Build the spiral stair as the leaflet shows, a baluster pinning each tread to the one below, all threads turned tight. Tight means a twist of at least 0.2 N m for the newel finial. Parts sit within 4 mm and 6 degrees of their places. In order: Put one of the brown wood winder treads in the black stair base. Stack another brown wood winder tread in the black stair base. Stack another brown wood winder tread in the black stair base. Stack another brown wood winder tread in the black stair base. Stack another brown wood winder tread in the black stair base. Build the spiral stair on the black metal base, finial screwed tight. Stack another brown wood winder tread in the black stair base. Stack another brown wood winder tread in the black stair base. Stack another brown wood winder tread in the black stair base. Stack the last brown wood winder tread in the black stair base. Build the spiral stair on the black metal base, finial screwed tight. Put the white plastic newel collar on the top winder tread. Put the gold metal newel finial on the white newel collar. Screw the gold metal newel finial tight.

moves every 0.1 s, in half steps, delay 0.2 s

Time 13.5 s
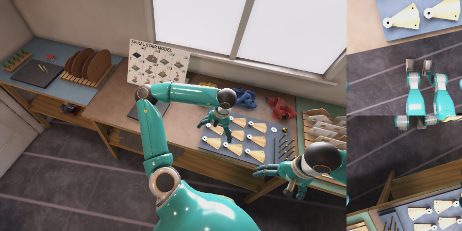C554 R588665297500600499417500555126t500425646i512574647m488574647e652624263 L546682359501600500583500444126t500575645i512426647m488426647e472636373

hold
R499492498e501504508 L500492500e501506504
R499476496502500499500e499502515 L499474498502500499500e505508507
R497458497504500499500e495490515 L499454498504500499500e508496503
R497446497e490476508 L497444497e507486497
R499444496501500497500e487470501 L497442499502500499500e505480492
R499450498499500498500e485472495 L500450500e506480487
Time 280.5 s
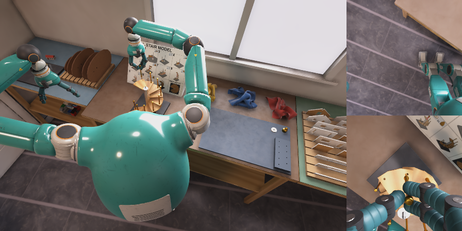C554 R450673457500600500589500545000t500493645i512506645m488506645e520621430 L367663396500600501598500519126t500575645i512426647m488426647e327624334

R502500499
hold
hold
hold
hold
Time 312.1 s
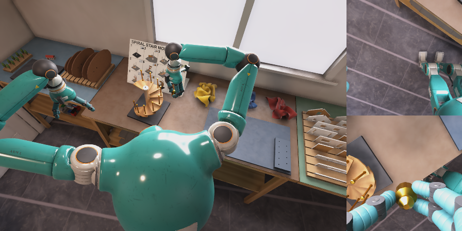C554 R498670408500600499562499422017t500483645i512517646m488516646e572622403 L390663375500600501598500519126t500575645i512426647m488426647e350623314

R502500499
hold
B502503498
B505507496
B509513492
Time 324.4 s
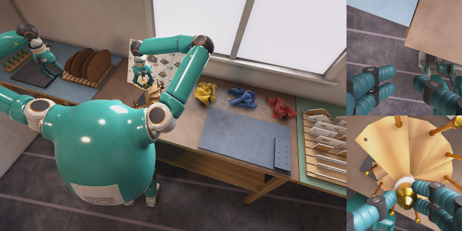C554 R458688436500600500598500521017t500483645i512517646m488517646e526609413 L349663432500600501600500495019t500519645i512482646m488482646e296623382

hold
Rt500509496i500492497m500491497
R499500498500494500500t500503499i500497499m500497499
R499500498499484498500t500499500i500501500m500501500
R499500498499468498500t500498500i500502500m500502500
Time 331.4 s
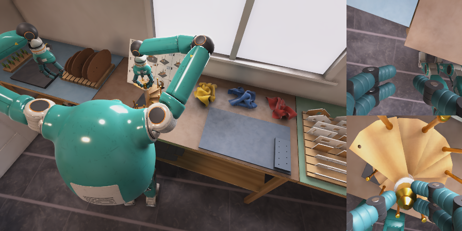C554 R458688436500600500599500511017t500483645i512516646m488517646e527609413 L349663432500600501600500495019t500519645i512482646m488482646e296623382

Rt500509497i500493498m500493498
R499500498500494500500t500503499i500497499m500497499
R501500497498486501500t500499500i500501500m500501500
R501500497498468501500t500498500i500502500m500502500
R501500497500448500500t500497500i500503500m500503500
R501500497502420499500t500496500i500504500m500504500e505508502
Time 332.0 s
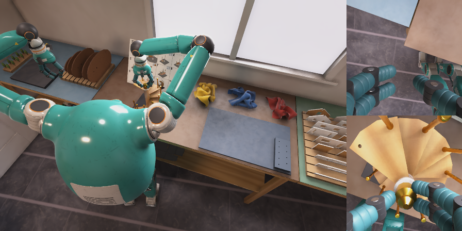C554 R458688436500600500599500515019t500481645i512517647m488517646e527609413 L349663432500600501600500495019t500519645i512482646m488482646e296623382

R500500500500400500500
R500500500500390500500i500503500
R502498499502386499500m500502500e508518503
R502500499502386499500t500499500
R502502499499388498500e504514505
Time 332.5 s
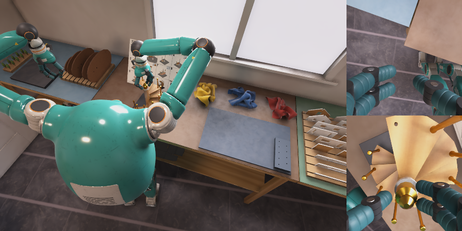C554 R458688436500600500561500579028t500477645i512522647m488522646e529613415 L349663432500600501600500495019t500519645i512482646m488482646e296624382

R503502501499388498500m500501500
R501500502500386500500
R501500502502386499500e505516502
R501500502502386499500
R500500500499386498500
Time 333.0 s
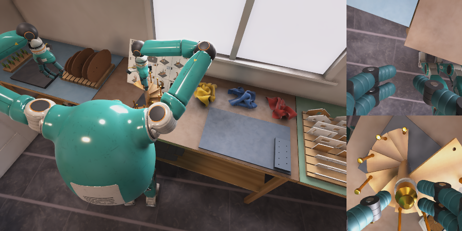C554 R459688436500600500460500592030t500476645i512523647m488523646e530618416 L349663432500600501600500495019t500519645i512482646m488482646e296624382

R500502500499386498500e502516506
R501500502502386499500
R501500502502386499500
R500500500499388498500e500514506
R499500503499388498500
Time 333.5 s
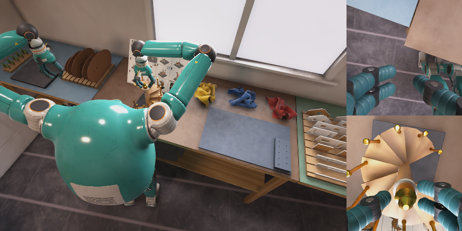C554 R459688436500600500400500509030t500476645i512523647m488523646e531622417 L349663432500600501600500495019t500519645i512482646m488482646e296623382

R499500503502386499500
R498500501502386499500e501512502
R499500498499388498500
R498500501499386498500
R498502501500386500500e500514504
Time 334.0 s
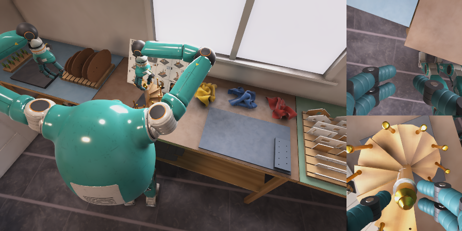C554 R459688437500600500443500418030t500476645i512523647m488523646e531627418 L349663432500600501600500495019t500519645i512482646m488482646e296623382

R498500501502386499500
R499500498502386499500
R499500498500394500500
R500500500500432500500e501504502
hold
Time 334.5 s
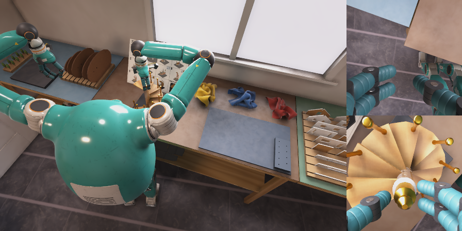C554 R458688437500600500544500410030t500476645i512523647m488523646e531631419 L349663432500600501600500495019t500519645i512482646m488482646e296623382

hold
R500498500500500500500
hold
hold
R500500500500504500500t500504500i500495500m500496500
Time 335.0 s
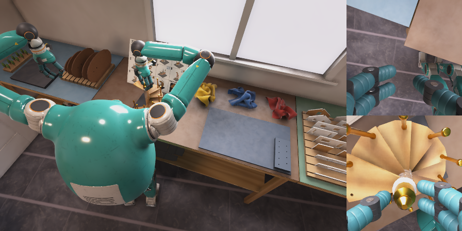C554 R458688437500600500569500427030t500476645i512523647m488523646e531631419 L349663432500600501600500495019t500519645i512482646m488482646e296623382

R498500501500508500500t500505500i500494500m500495500
R498500501500510500500i500494500
R500500500500510500500t500505500i500495500m500495500
R500500500500512500500t500499500i500499500m500495500
R500500500500516500500t500503499i500497499m500499500
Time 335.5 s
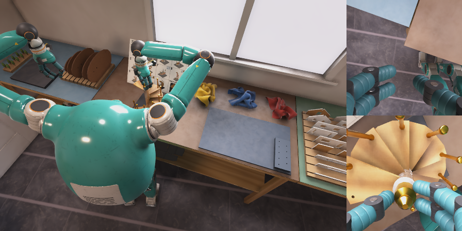C554 R458688437500600500564500424022t500480645i512518647m488519646e531631420 L349663432500600501600500495019t500519645i512482646m488482646e296623382

R500502500500534500500t500508497i500493497m500496498
R501500502500558500500t500512496i500491497m500494498
R501500502500582500500m500494497
R502500499500600500500i500491497m500494498e500484496
R502500499500610500500m500493498
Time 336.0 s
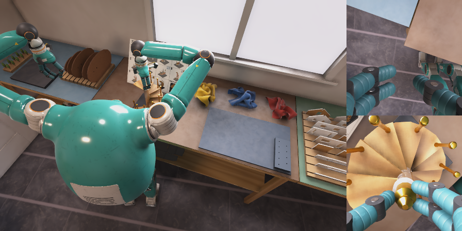C554 R458688437500600500534500406018t500482645i512516647m488517646e531630419 L349663432500600501600500495019t500519645i512482646m488482646e296623382

R502500499501612502500t500511496i500490497m500493498
R502500499501612502500t500513495m500492497e502484493
R502500499499612503500t500514495i500488496m500491497
R502500499498612501500t500514494
R502500499498612501500t500514494m500490496e499482496
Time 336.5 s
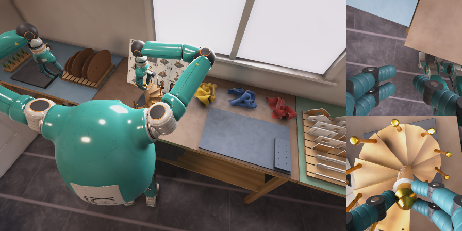C554 R458688437500600500447500415017t500482645i512516647m488516646e531627418 L349663432500600501600500495019t500519645i512482646m488482646e296623382

R501500497500612500500
R499500498500612500500
R499500498501610502500
R499500498501610502500e498482494
R499500498500610500500
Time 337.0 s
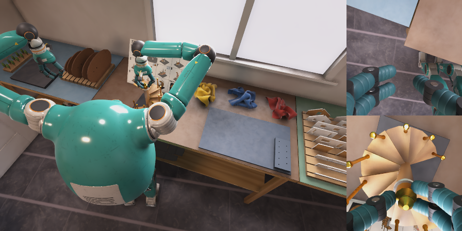C554 R459688436500600500401500514017t500482645i512516647m488516646e531623417 L349663432500600501600500495019t500519645i512482646m488482646e296623382

R499500498498610501500
R499500498499612503500e497480493
R499500498501612502500
R499500498500612500500
R498500501500612500500
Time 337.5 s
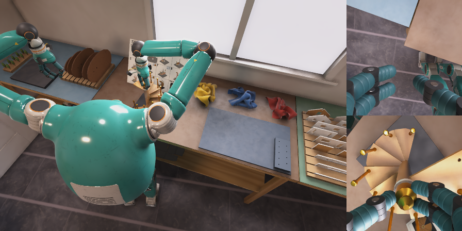C554 R459688436500600500462500592017t500483645i512516647m488516646e530618416 L349663432500600501600500495019t500519645i512482646m488482646e296623382

R498500501500612500500
R498500501501612502500e493480494
R498500501499610503500
R498498501498610501500
R498500501500610500500e492478495
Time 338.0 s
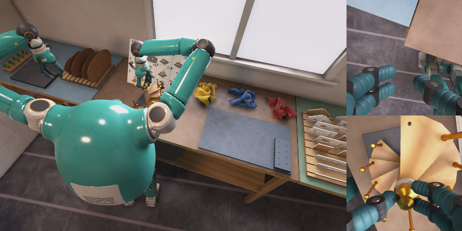C554 R458688436500600500561500580017t500483645i512516647m488516646e528614415 L349663432500600501600500495019t500519645i512482646m488482646e296623382

R498500501500604500500
R500500500500566500500
R500500500500524500500
hold
hold
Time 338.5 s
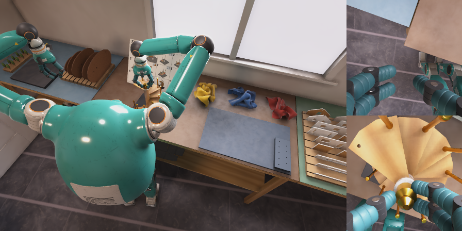C554 R458688436500600500599500511017t500483645i512516647m488516646e526609414 L349663432500600501600500495019t500519645i512482646m488482646e296623382

R499498498501492502500t500510496i500490496m500493497 L520504514498504494500
R501498497501484502500t500503499i500497499m500498499 L541508527496506489500
R502498499500468500500t500499500i500501500m500501500 L558512538494508485500
R502498499500450500500t500498500i500502500m500502500 L567514545495510483500
R502498499500422500500t500497500i500503500m500503500 L573516551495512481500
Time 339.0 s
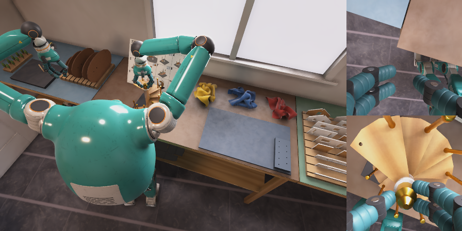C554 R458688436500600500598500519019t500482645i512517647m488517646e527610414 L355664435505600498600495492019t500519645i512482646m488482646e297625387

R502500499500398500500t500496500i500503500m500504500e505512502 L579518553494512479500
R502500499499390498500t500496500i500505499m500504500 L580518552494512479500
R502500499501386497500 L581518554493512477500
R502502499502386499500i500502500m500502501 L579518555493512477500
R503500501500386500500e508516503 L582518556496512478500
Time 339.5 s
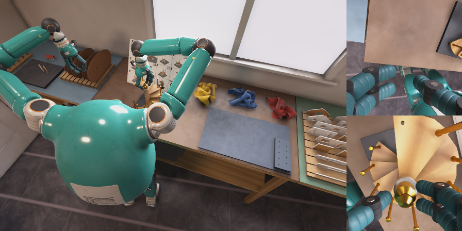C554 R458688436500600500552500586028t500477645i512522647m488521646e529613414 L377669449523597491595476482019t500519645i512482646m488482646e306632406

R503500501500388500500 L581516554496512478500e556524555
R500500500500388500500 L581516554494514479500
R500500500501386497500 L581516554494512479500
R501502502501386497500 L581520554493512477500
R501500502500386500500e504514505 L579520553495512476500
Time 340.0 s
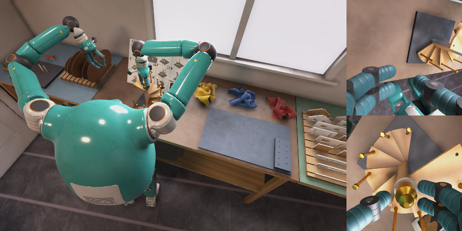C554 R459688436499600500451500587031t500476645i512524647m488523647e530618415 L399673463540589480586456473019t500519645i512482646m488482646e321640423

R501500502500386500500 L575518550496510478500
R501500502502386499500 L571520543495510481500
R501498502502388499500e501512502 L562520534495510483500
R500500500499388498500 L547534516496508484500
R498500501501388497500 L533548498497508486500
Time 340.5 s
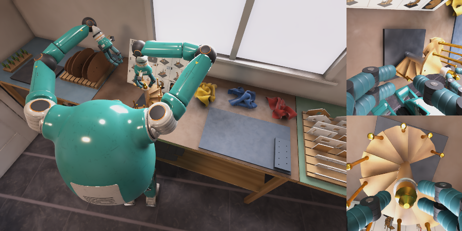C554 R459688437499600500400499498031t500476645i512524647m488523647e531623417 L420678476554578469572438468019t500519645i512482646m488482646e342648435

R496504501500388500500 L525568482497508486500
R498500501500386500500e500512504 L524574473496508484500
R498500501502386499500 L526572468497506486500
R497498499502386499500 L529562463498506488500
R499500498501386497500e500514504 L528546461496506491500
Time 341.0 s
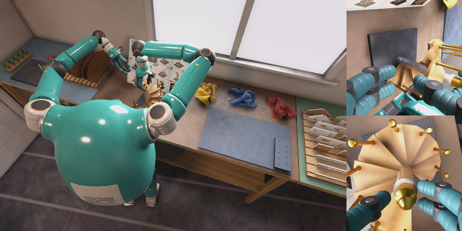C554 R459688437499600500452500412031t500476645i512524647m488523647e531627418 L429694473561569462560428466019t500519645i512482646m488482646e349660436

R500500500499386498500 L528534461497504493500
R498500501500388500500e499510503 L528518461
R499502498500394500500 L525506465
R499500498502432499500 L515500479
hold
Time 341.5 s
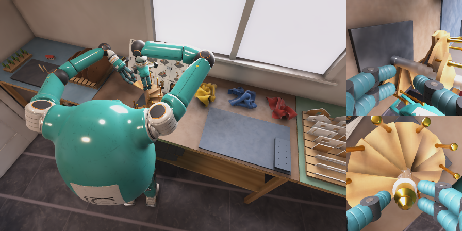C554 R458688437500600500553500415031t500476645i512524647m488523647e531631419 L437703462564564458554423465019t500519645i512482646m488482646e347670433

hold
hold
hold
L501500497
hold
hold
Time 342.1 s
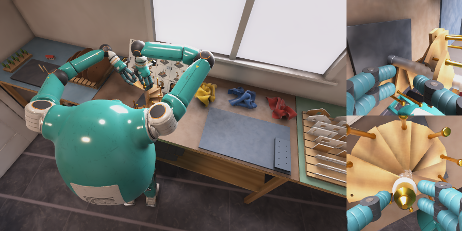C554 R458688437500600500568500427031t500476645i512524647m488523647e531632419 L438703461564564458554423465019t500519645i512482646m488482646e347670433

hold
R500500500500504500500t500504501i500494500m500494500
R500500500498508501500 L502500499
R500500500498508501500t500505500i500494500m500494500
R501502502500510500500t500506500i500495500m500495500
R501502502500512500500t500505498i500497499m500497499
